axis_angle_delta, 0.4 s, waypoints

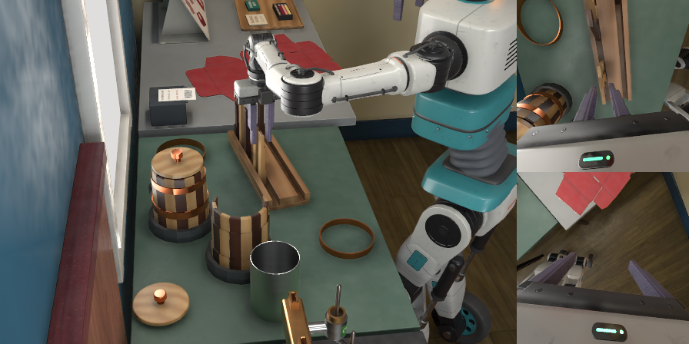R 381 -318 321, 0 0 -100, 0 -100 0, 128. L 435 343 161, 0 0 -100, -56 -83 0, 30. Base. Camera -516 1555 1130, 51 -64 -57, -78 -62 0

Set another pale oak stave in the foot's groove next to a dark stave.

left position: 0.0 0.0 0.0; gripper: 0.0
base: 0.0 0.0 0.0
